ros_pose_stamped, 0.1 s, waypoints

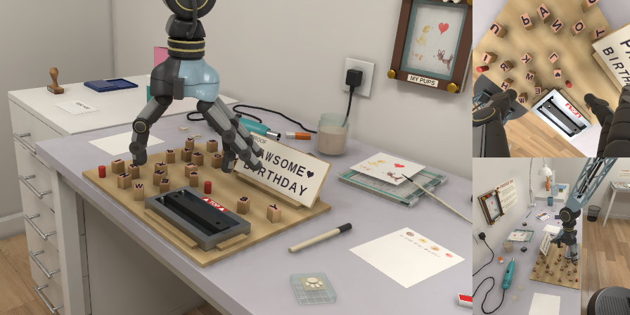R 559 -109 79, -1 0 -100, 65 -76 0, 131, tips 0 -79 177, 30 125 157, 0 75 178, -30 125 157. Base. Camera 75 -712 399, 66 65 -38, 72 -70 5
pose: {position: {x: 0.5588, y: -0.1094, z: 0.0789}, orientation: {x: -0.937, y: -0.349, z: 0.004, w: 0.001}}
gripper: {position: 0.1307}
thumb: {thumb_x: 0.0000, thumb_y: -0.0786, thumb_z: 0.1766}
index: {index_x: 0.0303, index_y: 0.1248, index_z: 0.1569}
middle: {middle_x: 0.0000, middle_y: 0.0754, middle_z: 0.1783}
ring: {ring_x: -0.0303, ring_y: 0.1249, ring_z: 0.1568}
base: {forward: 0.0000, left: 0.0000, turn_left: 0.000}

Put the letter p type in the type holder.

pose: {position: {x: 0.5692, y: -0.0905, z: 0.0789}, orientation: {x: -0.964, y: -0.267, z: 0.001, w: -0.002}}
gripper: {position: 0.1106}
thumb: {thumb_x: 0.0000, thumb_y: -0.0706, thumb_z: 0.1757}
index: {index_x: 0.0303, index_y: 0.1247, index_z: 0.1570}
middle: {middle_x: 0.0000, middle_y: 0.0615, middle_z: 0.1783}
ring: {ring_x: -0.0303, ring_y: 0.1244, ring_z: 0.1564}
base: {forward: -0.0008, left: 0.0000, turn_left: 0.000}
